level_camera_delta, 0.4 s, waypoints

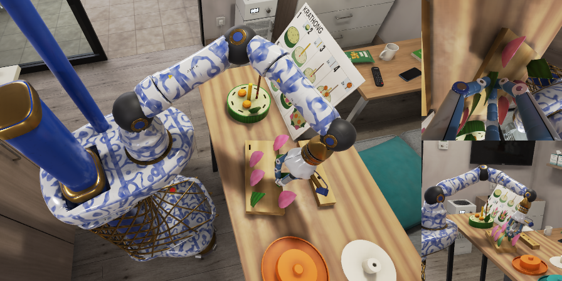R 184 729 327, -33 94 1, -94 -33 5, 3, tips 0 -11 147, 5 6 146, -7 6 145. Base. Camera 795, -4 84 54, 100 4 0

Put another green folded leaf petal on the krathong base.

R500489500500500500497t500513493i490490492m509492494 B500500500
